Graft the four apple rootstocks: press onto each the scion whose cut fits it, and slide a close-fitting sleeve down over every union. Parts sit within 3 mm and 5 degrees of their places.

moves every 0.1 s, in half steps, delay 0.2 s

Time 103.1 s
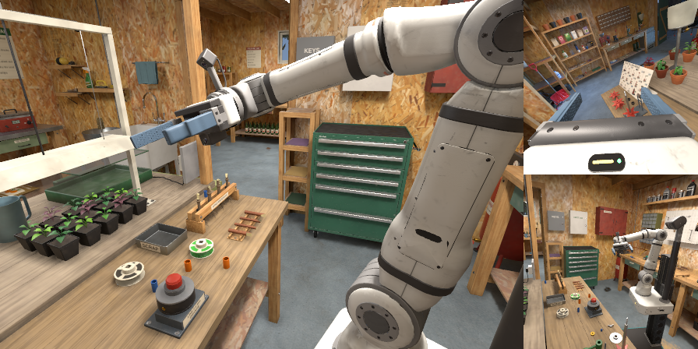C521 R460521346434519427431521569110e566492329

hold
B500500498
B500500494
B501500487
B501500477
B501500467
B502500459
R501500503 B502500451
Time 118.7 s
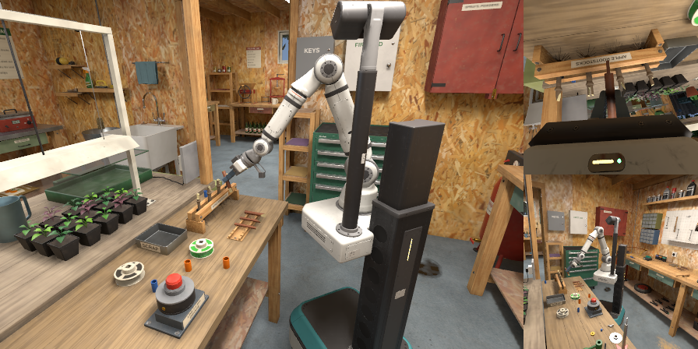C521 R458607531424562520468491406014e560498509

R460458563525508534500
R454472550517506525500
R456486530509504516500
R472496514
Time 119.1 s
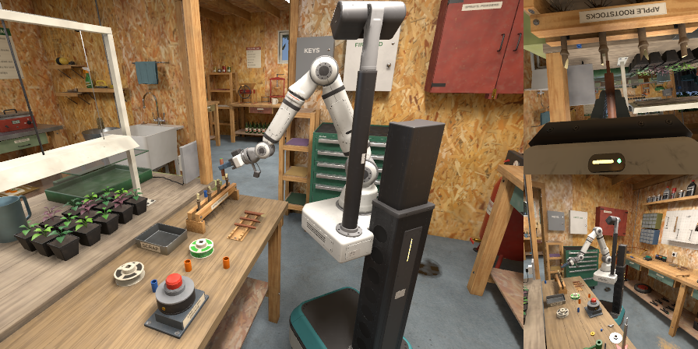C521 R451598544414538532465499406014e554501513

hold
hold
hold
hold
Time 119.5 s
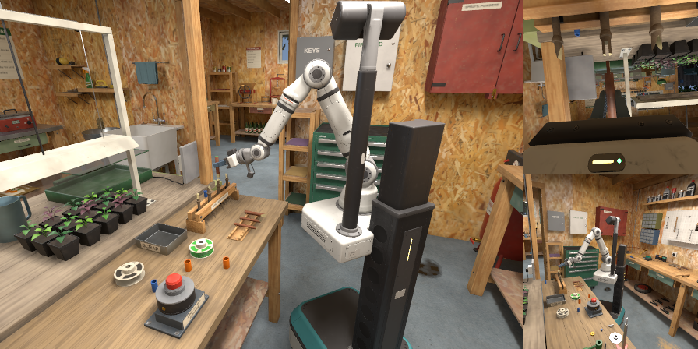C521 R447597546413535534464500407014e551502513

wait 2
R500502500502500501500
R500506500504500499500
R498510499505500497500
R498510499505500497500
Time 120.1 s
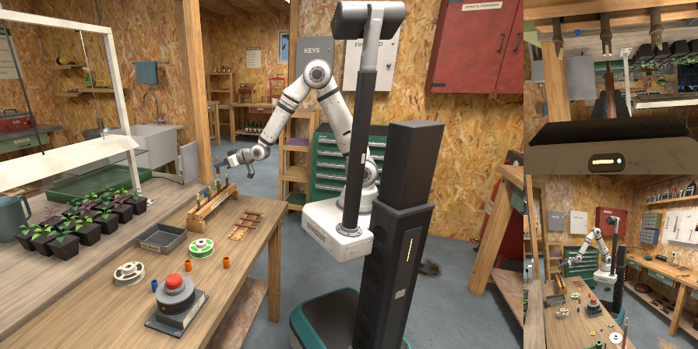C521 R447598546413535534464501407014e551502514

R498510499505500497500
R499510497504500499500
R499510497504500499500
R499508496
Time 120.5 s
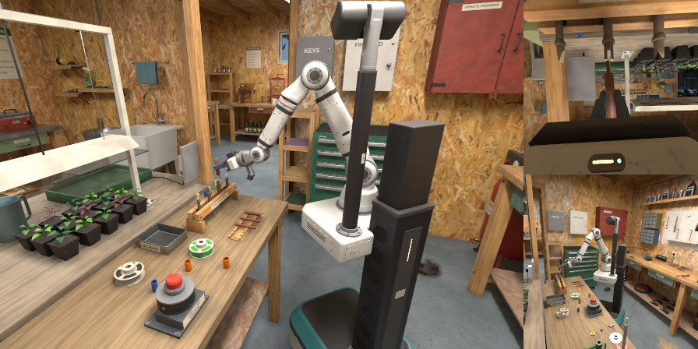C521 R447600546413535536464505407014e549504513

R499506496
R497506495
R496508492
hold
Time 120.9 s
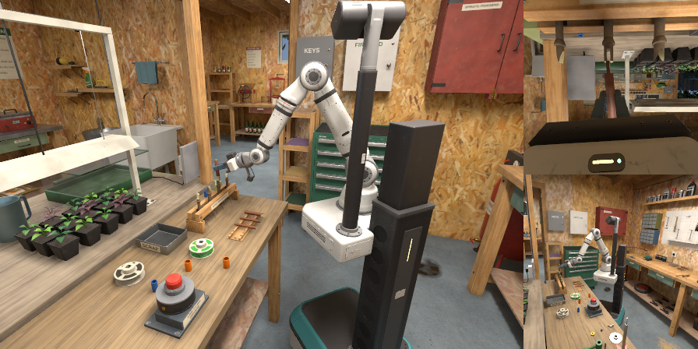C521 R447601545413534537464507407014e548504513

hold
R498504499496500501500
R500502500493500502500
R501504504491500503500
